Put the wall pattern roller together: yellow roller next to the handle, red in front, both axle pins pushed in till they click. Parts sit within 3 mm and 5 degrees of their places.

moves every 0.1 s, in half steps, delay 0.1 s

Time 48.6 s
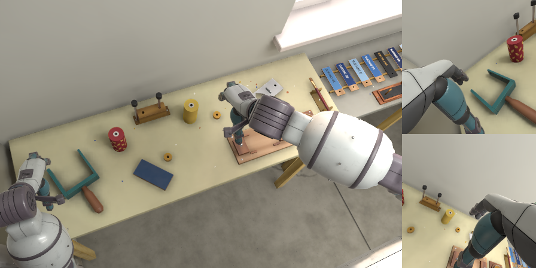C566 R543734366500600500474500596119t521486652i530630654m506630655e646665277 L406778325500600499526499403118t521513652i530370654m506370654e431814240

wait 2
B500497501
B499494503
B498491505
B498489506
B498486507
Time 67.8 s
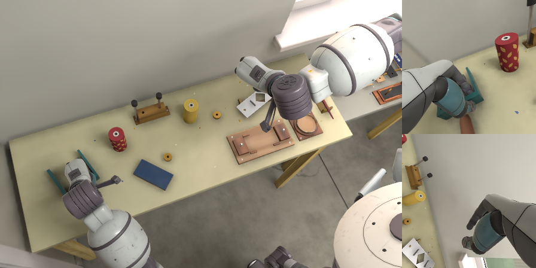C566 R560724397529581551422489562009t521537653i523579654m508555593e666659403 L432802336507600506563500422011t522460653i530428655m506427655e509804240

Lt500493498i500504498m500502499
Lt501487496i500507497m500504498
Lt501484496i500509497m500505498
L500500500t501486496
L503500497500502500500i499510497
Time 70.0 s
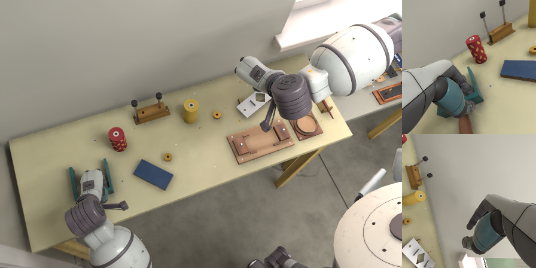C566 R560724397529581551422489562009t521537653i523579654m508555593e666659403 L444801326508600503534500406010t521459653i529429656m506428654e509806228

L500482500i500499499m500499499
L500472500t500501500i500499500m500498500
L501454502t500505500i500494500m500495500
L508438504500502503500t501509500i500489500m500492501e478486520
L523422507500508510500t501510500i500488499m500490500e478486520
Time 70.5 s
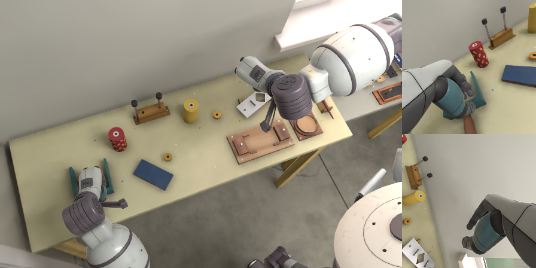C566 R560724397529581551422489562009t521537653i523579654m508555593e666659403 L444793326508600503534501406017t520462653i529425655m506423654e506804230

L540414514501512517500t501511500i500488500m500489500e478486518
L556422524502514524500t500511500i500489500m500489500e483490517
L566436534501516527500t500511500i500489500m500489500e491494518
L580460546501518527500t500507500
L588474558503518529500t500503500
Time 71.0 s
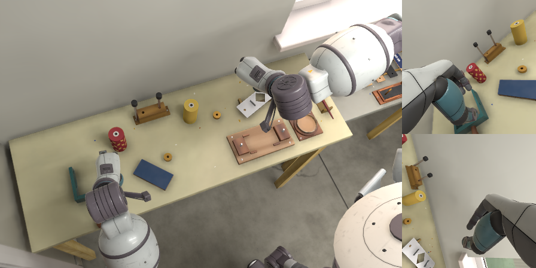C566 R560724397529581551422489562009t521537653i523579654m508555593e666659403 L457774333488599505522507403052t521479653i529406655m505406654e502801234

L593488564504520530500
L594490566504520530500e520508522
L595490564504520530500e521508526
L594490563504520530500e517506527
R500500500 L594492563502520532500e515502529
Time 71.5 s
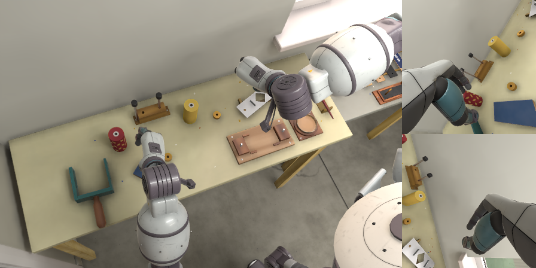C566 R560724397529581551422489562009t521537653i523579654m508555593e666659403 L481770350462592512501513401056t521481653i529404654m505404654e506803240

L594492563502520532500e515500531
L594492563504520530500e512500534
L591492562504520530500e512500537
L591494562504520530500
L590496564504520530500e506492536
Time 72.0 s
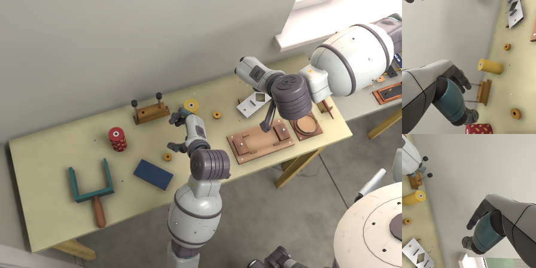C566 R560724397529581551422489562009t521537653i523579654m508555593e666659403 L505767367440576522480512403056t521481653i529404654m505404654e509803250

L587512561504520530500e474478526
L578528558502520532500e471480515
L567548554502520532500e491494505
L561558551504520530500
L552560543503518526500
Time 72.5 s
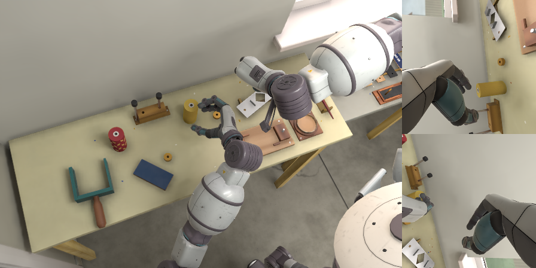C566 R560724397529581551422489562009t521537653i523579654m508555593e666659403 L525773384425555536461505408056t521480653i529404654m505404654e507799257

L542554536504516520500
L527540527501512514500
L517528517500508510500
L506514508
hold
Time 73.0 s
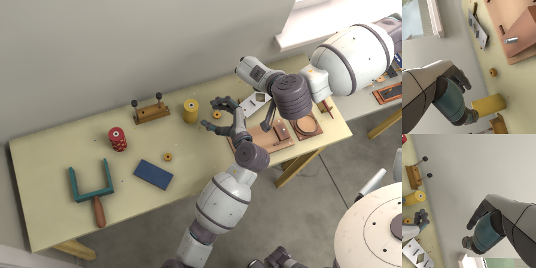C566 R560724397529581551422489562009t521537653i523579654m508555593e666659403 L534783391421542545451500413056t521480653i529404654m505404654e510800257

hold
hold
L491510505
L483520508
L474528513
